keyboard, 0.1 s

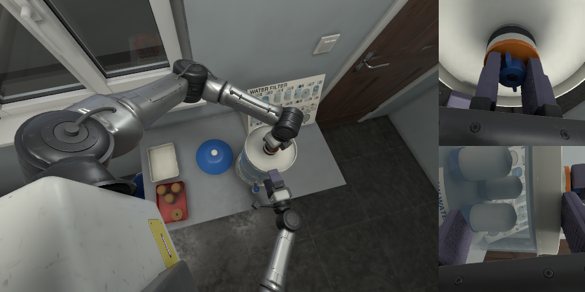R 208 763 158, -24 17 96, -4 -98 17, 94. L 210 683 273, 0 100 0, 86 0 50, 25. Base. Head 60 69. Camera 1820, 0 93 36, 100 0 0

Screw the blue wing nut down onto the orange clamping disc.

L> e13 x9
